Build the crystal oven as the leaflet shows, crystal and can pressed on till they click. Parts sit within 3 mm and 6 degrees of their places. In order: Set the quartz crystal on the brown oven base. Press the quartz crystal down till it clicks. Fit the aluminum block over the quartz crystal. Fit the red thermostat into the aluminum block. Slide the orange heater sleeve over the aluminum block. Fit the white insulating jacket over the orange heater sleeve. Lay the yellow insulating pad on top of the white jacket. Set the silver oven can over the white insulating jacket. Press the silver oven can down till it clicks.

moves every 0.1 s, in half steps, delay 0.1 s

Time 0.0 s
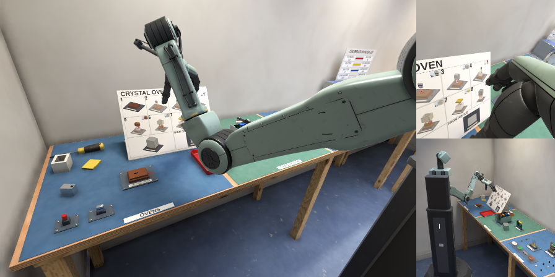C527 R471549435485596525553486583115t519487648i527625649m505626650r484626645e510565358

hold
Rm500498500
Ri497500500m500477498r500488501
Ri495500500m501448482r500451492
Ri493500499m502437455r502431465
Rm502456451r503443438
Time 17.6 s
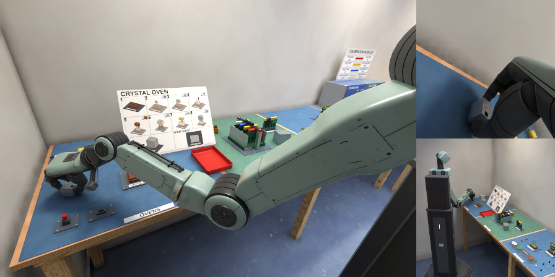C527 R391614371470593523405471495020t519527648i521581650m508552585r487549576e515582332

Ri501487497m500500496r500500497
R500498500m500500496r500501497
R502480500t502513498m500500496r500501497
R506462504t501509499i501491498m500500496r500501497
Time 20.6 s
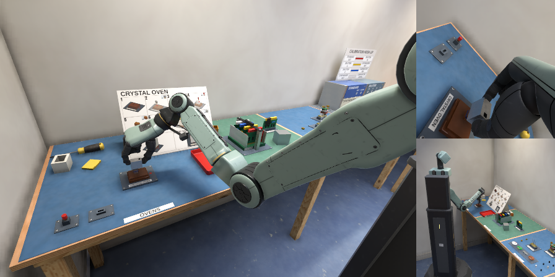C527 R438602395473595512414481452020t519527649i520581650m508553578r487551569e533585350

R500504500
R500506500
R500508500m500500501
R500510500
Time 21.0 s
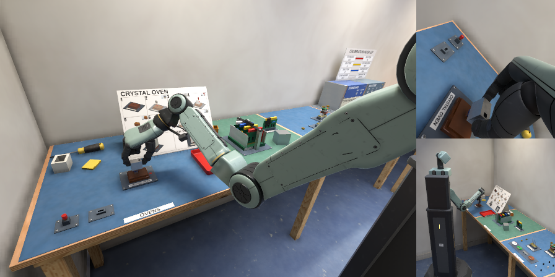C527 R438603395473596512414482452020t519527649i520581650m508553578r487551569e533585350

R500514498t501507499i501493498
R500516498t502508499i501492498m500501499
R498514500t501510499i501491498m500501498r500501499
R500508500t501507499i501495499
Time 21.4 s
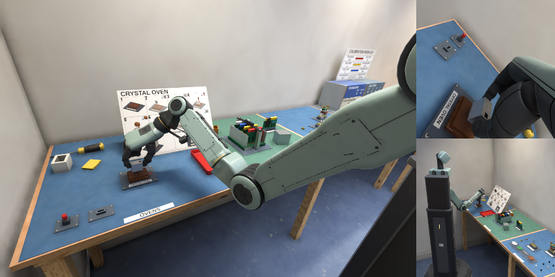C527 R439605395473596512414482452020t519527649i520580650m508553579r487551569e533586349

R500508498
R500510500m500499501r500499501
R498510500i500495499
hold
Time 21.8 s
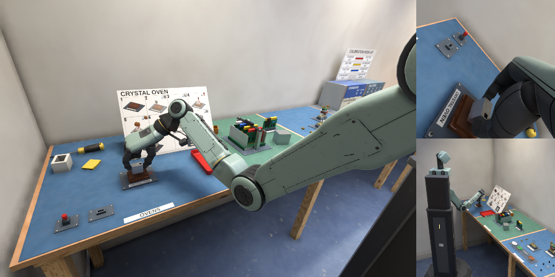C527 R439608395473596512414482452021t519527649i521580650m509554577r487551569e534586349

hold
Rt501509499i501494499
Rt501507499i501495499r500500499
Rt500505499i500496499
R500502500t500502500i500499500r500501500
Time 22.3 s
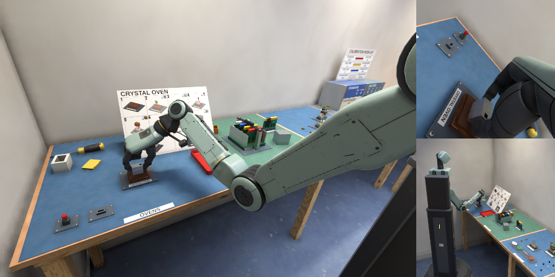C527 R438608395473596512414482452021t519527649i520580650m509553578r487551569e534586348

Rt500499500i500501500r500500501
R500502500
Rt500499500i500501500
Rt500499500i500501500
